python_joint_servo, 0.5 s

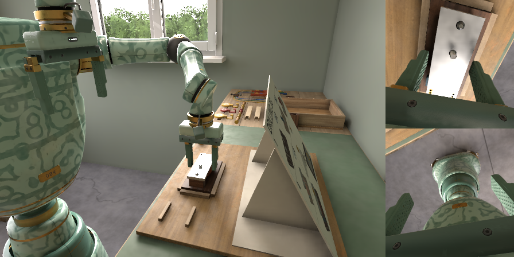R joints 134 15 -97 109 154 -99 120, 347 -6 301, 0 0 -100, 0 -100 0, 110. L joints 100 44 -108 99 114 -88 2, 496 228 65, 1 1 -100, -98 -18 -1, 59. Torso joints 323. Base. Camera 760 -292 417, -45 81 -39, 88 47 -3
right.servo_j([2.335, 0.257, -1.695, 1.897, 2.694, -1.722, 2.086])
right.gripper.move(0.110)
left.servo_j([1.745, 0.763, -1.880, 1.729, 1.998, -1.536, 0.028])
left.gripper.move(0.059)
torso.move(0.323)
base.move(0.000, 0.000, 0.000)

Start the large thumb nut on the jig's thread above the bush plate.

right.servo_j([2.334, 0.256, -1.695, 1.898, 2.693, -1.721, 2.087])
left.servo_j([1.784, 0.816, -1.889, 1.774, 2.023, -1.553, 0.025])
left.gripper.move(0.062)
